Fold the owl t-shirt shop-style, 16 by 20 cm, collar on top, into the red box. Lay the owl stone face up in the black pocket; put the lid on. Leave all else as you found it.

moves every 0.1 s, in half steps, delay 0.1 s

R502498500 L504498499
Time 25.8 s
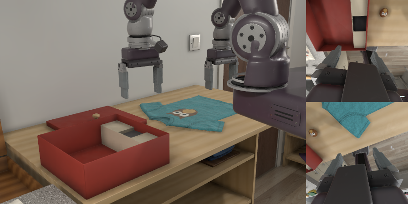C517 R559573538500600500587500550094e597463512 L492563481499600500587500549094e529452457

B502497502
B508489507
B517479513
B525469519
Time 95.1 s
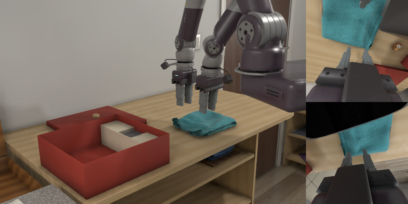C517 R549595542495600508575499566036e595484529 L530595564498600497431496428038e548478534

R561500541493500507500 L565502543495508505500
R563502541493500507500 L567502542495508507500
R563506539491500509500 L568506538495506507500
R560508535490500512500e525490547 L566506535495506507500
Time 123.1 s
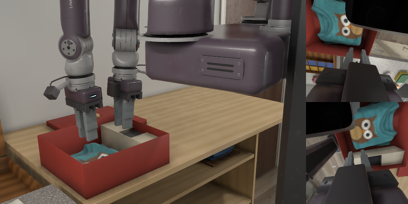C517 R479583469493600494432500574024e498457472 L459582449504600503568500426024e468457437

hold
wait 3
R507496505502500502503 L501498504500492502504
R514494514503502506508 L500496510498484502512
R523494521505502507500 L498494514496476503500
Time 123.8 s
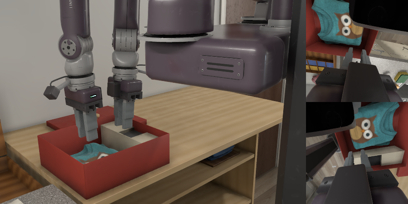C517 R480583469493600494432500574027e498457472 L458582450503600503569500428028e468457437

R534494527505502509505e535504505 L498494516496470503509e483492533
R541492530506502511500 L495492521496466503500
R544500540508502511504 L495496521496466503506
R543504544509502509500e596518518 L495498519498468502500
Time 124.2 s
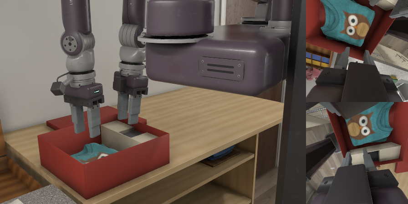C517 R483581473488599496433495574037e504455474 L457581453501600502583500444045e465455444

R538500537507502503500 L495494521498472502500
R530498528504502499500 L499494520498474502506
R523498533 L496496525498472502500
R520502541504500497505 L492498529498468500505
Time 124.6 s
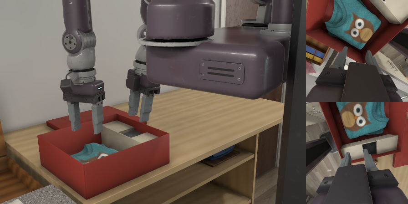C517 R490581481484599501435488575041e517457477 L457580457500600501593500464057e463455449

R521502547503500495500 L491498534498466500500
R522502549501500494500 L493498535498464502505
R522502549501500494500 L495498533500464502500
R519502548503500493504 L497498531500464500505
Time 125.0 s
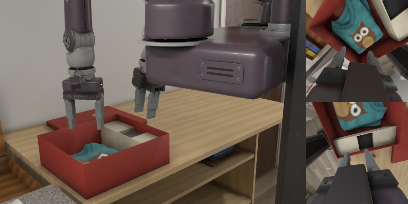C517 R494581491487599502435489575046e518456485 L455581464500600500599500488067e465455452

R517504546 L497500533500464500500
R515508546501502496500 L497502533500466500505
R511510547499500494500 L497504533500466500500
R509512545499500494505 L497506535500466502505
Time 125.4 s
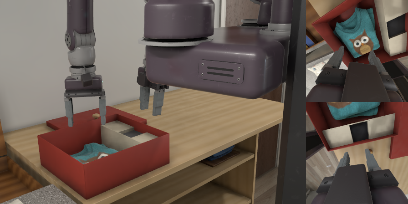C517 R498583501490599503434491575050e517457493 L454581472500600500599500514077e467457455

R507514545499500494500 L497508535500466502500
R505514548499500494500 L499508535500464500504
R507514547499500494500 L499508535502464500500
R506512542 L501508530502470500500
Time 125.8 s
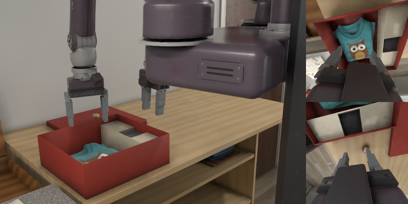C517 R499586511495600501434496575055e512460504 L453583479500600499592500540086e469461458

R502506524 L500502516500482500500
hold
hold
hold
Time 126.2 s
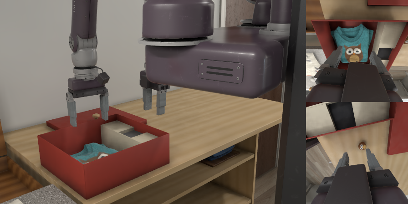C517 R500588517496600501434497575055e511461510 L453584484500600499585500553086e469463460

R502498498
R502498498500500498500
hold
hold
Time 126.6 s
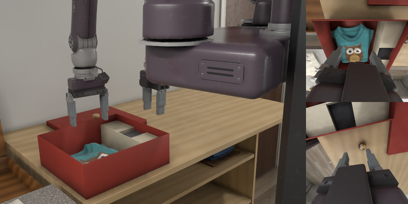C517 R500588517497600501434497575055e511461510 L453584484500600500585500553086e469463460

R504500497
hold
hold
Re494502503
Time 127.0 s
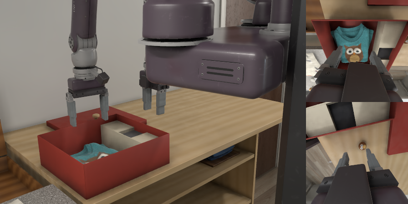C517 R500588517497600501434498575055e510461510 L453584484500600500585500553086e469463460

R503502506500500500504e490502514 L501502506500494500506e496500501
R504508526500500498500e494510527 L499506518500482500500e498506502
R507514535499500496500 L500508526500474500500
R507510531 L500504524500476502500
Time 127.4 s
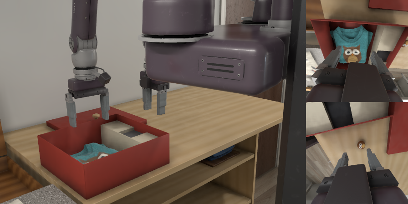C517 R501589520498600501434499575059e509462513 L452585486500600500580500560092e469464461

R503504520500500498500 L500502514500484502500
R501500508
L502498500502498500500
R502498498498500500500
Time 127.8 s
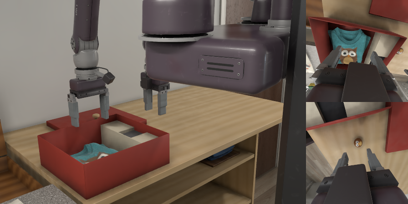C517 R501591524500600501434499575059e510464516 L452585489500600500574501568092e470466462

R502498498
hold
hold
hold
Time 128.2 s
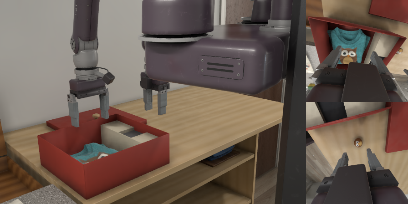C517 R501591524500600501434499575059e510464516 L452586489500600500574500568092e470467462

hold
hold
R501498496 L499498496
hold
hold
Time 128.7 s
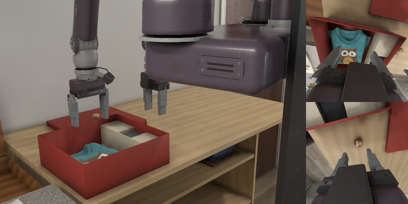C517 R501591524500600501434499575059e510464516 L452586489500600500574500568092e470466462

R502498498500500500500 L502508502
L501522504
L501536508
L502544512
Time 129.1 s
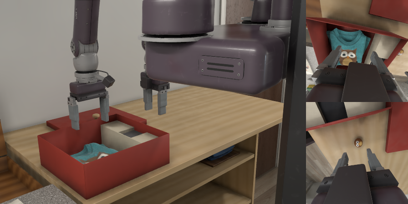C517 R501591524500600501434499575059e510464516 L452589490500600500574500568092e470469463

L501548510
L501548506
L502548502
L502548498
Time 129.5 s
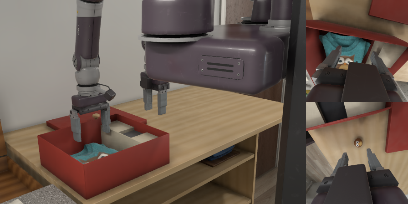C517 R501591524500600501434500575059e510464516 L452600493500600500574500568092e470479465

L502550498
L502548498
L502536498
L502524498
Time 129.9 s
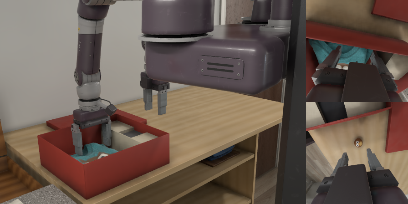C517 R501591524500600501434500575059e510464516 L452610492500600500574500568092e469490465

L502512498
hold
hold
L497498496502500498493
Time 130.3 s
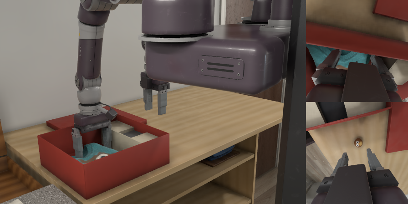C517 R501591524500600501434500575059e510464516 L452613493500600500574500568092e470494465

L495498495504500497490
L495496493505500495490
L495496491505500493490
L495496491507500493500
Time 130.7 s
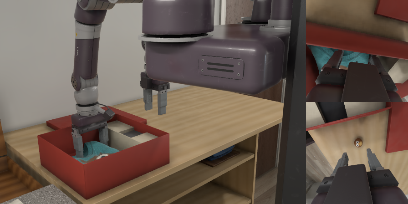C517 R501591524500600500434500575059e510464516 L451612492503600502573496568072e468493464

L493496493507500493490
L495496493507500493500
L495498493507500493500
L497498494
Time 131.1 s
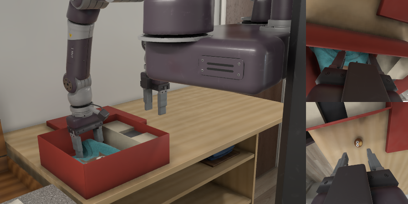C517 R501591524500600500434500575059e511464516 L450612490508599507573489567062e464492462

hold
hold
L507500503497500505516
L513498506491500509526
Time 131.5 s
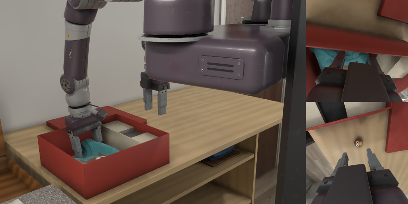C517 R501591524500600500434500575059e511464516 L450612490509599508573488567066e463492461

L513490508491500509500
L509480507493500507500
L507466503495500507500
L502454500495500507500
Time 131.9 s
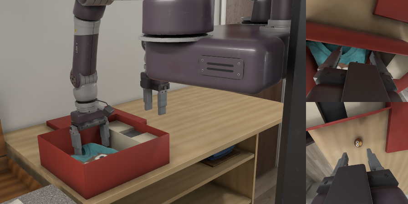C517 R501591524500600500434500575059e510464516 L452609492502600502573497568088e467490464

L499444494
L492440489498500500497
L478448473498500500497
L461462457
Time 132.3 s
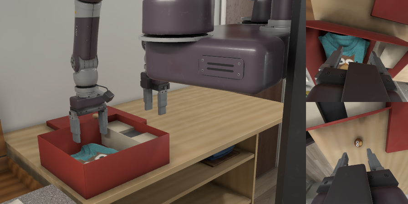C517 R501591524500600500434500575059e510464516 L450597491500600500573500568085e469480464

L450480447
L448496447498500502500
L459506458496500503500
L473510470496500503500
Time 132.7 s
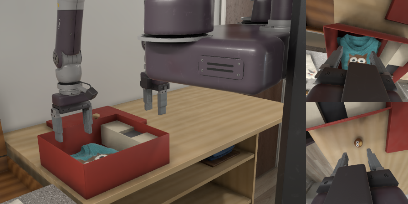C517 R501591524500600501434500575059e511464516 L440594480499600499573501568085e462474458

L488506486
hold
hold
L502498498
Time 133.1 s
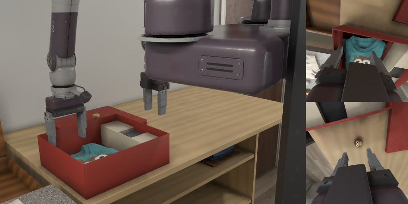C517 R501591524500600500434500575059e511464516 L437596478498600498573503568085e459476456

L502500498500500500497
L499508496
L497518496500500502496
L495526495
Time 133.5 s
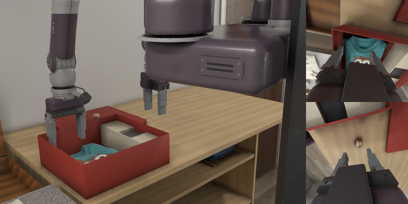C517 R501591524500600501434500575059e511464516 L437597478498600498573503568080e459477456

L497532494
L499536496
L500538498
L502538498
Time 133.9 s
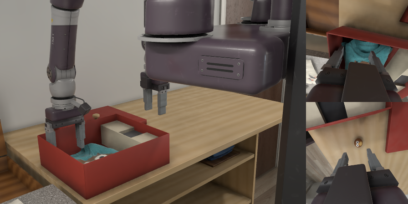C517 R501591524500600501434500575059e511464516 L436605477498600498573503568080e458483456

L502536498
L502528498
L502518498
L502508500
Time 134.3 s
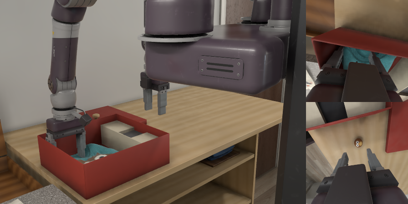C517 R501591524500600501434500575059e511464516 L436612477498600498573503568080e458491456

hold
hold
hold
L504500501498500502493
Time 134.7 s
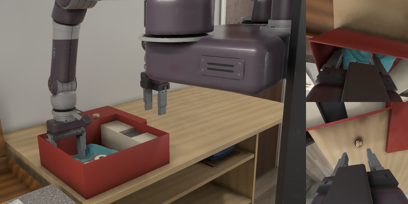C517 R501591524500600501434500575059e510464516 L436612477498600498574503568080e458492456

L507500503498500502490
L509500505498500502492
L509500505498500502490
L509500505498500502500
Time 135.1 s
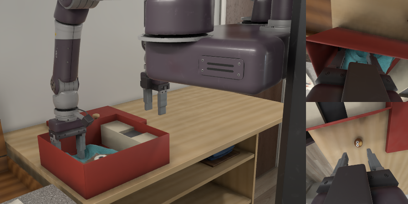C517 R501591524500600501434500575059e510464516 L437612478497600497574504567060e459492457

L509500505496500503492
L509500507497500505500
L509500507497500505500
hold
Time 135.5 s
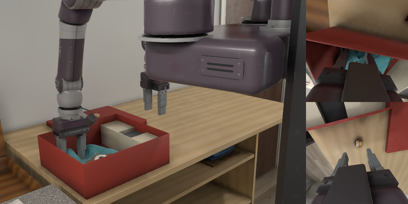C517 R501591524500600501434500575059e510464516 L439612480495600495574507567051e461492459

hold
hold
L502494498500498502503
L502486498500498502511
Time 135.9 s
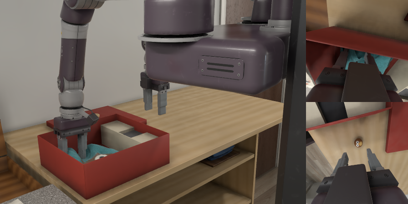C517 R501591524500600501434500575059e510464516 L439612480495600495574508567051e462492459

L499480496500500500500
L495474493502500498512
L493466491
L495460491502500498504
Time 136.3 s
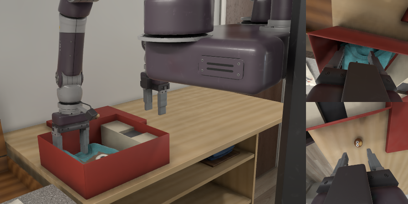C517 R501591524500600500434500575059e511464516 L438608479495600496573507568074e461488459

L499450494504500497500
L503442495503500495506
L513432490503500495500
L522426485503500495509
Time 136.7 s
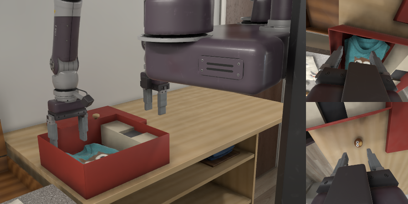C517 R501591524500600500434500575059e511464516 L438596478497600498573503568084e460478457

L533428477
L542432471501500496500
L552440468
L554450468
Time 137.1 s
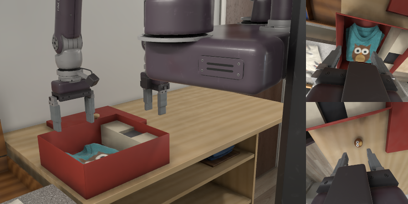C517 R501591524500600500434500575059e511464516 L445581473499600500574500568093e462461454

L546462473
L537472480
L521486489
L507496495
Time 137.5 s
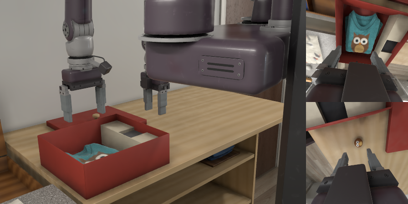C517 R501591524500600501434500575059e510464516 L454574468500600500574500568093e467451452

hold
hold
R502506500502500500500 L502486486
R502514502 L504470471500498500500
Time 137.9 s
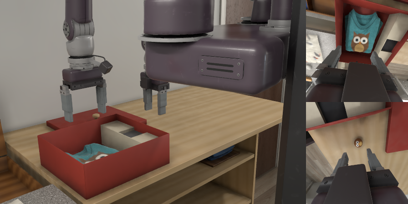C517 R501591524500600501434500575059e510464516 L454574468500600500574500568093e468451452

R502522502 L504456457
R500526502 L502448447500498500500
R498528502 L500444443500496500500
R498528502 L500442443
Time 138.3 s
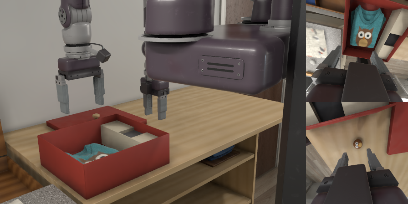C517 R501596525500600501434500575059e510469518 L454564458500600500573500569093e468442445

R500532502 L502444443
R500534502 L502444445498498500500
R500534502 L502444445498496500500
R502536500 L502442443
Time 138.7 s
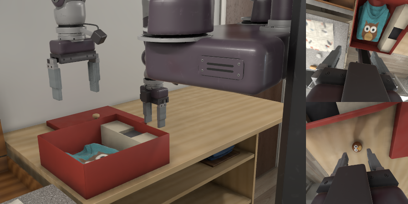C517 R501604526500600500434500575059e509476519 L454552447500600500571500570093e471430433

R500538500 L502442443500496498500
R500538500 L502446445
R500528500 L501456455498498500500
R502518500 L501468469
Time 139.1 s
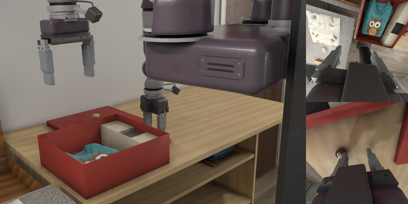C517 R501612526500600501434500575059e508484519 L454541435500600501570499572093e477421420

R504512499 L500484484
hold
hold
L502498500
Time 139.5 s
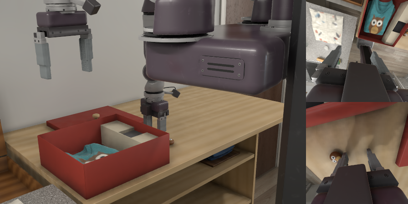C517 R501614526500600501434499575059e509487519 L454538432500600500569500572093e480418416

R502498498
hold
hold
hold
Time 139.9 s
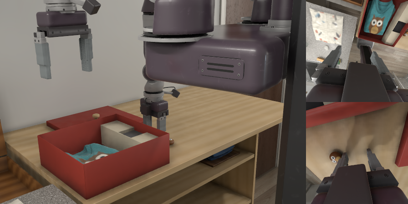C517 R500614526500600501434499575059e509487519 L454538432500600500569500572093e480418417

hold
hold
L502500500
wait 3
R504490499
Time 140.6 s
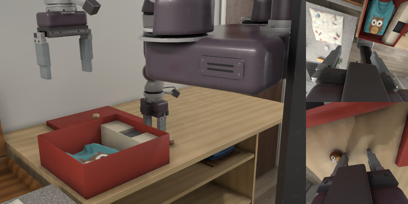C517 R501614526500600501434499575059e509487519 L454538432500600500569500572093e480418417

R504480499500500500503
R504470499
R506464497
R511464490
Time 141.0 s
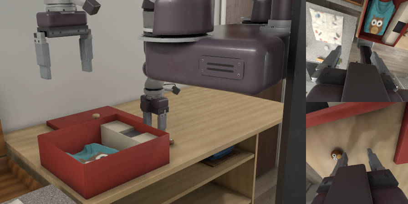C517 R501610526500600501434499575062e509484519 L454538432500600500569500572093e480418417

R518470483
R523478478
R528486473
R530494471
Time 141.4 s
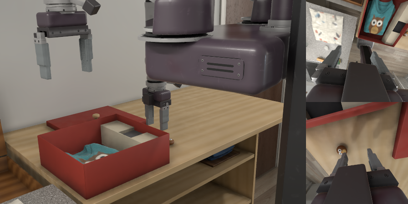C517 R503604524500600501434499575062e512477516 L454538432500600500569500572093e480418417

R532500471500500500500
R532504471 L502498500
R530510471
R523520478
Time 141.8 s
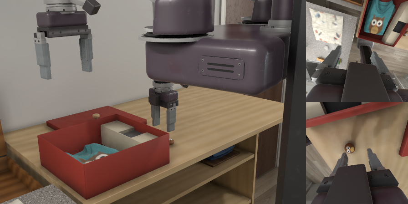C517 R509604518500600502434499575062e518477510 L454538432500600500569500572093e480418417

R516528485
R511534490
R505534495
R502528500
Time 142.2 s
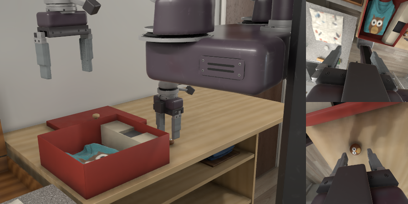C517 R512609515500600501434499575062e521483507 L454538432500600500569500572093e480418417

R500518500
hold
hold
R502498500
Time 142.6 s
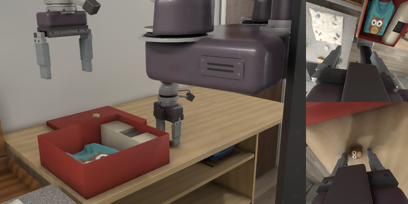C517 R512614515500600501434499575062e521487507 L454538433500600500569500572093e480418417

hold
R502500500500500500496
hold
R502498500500500500496
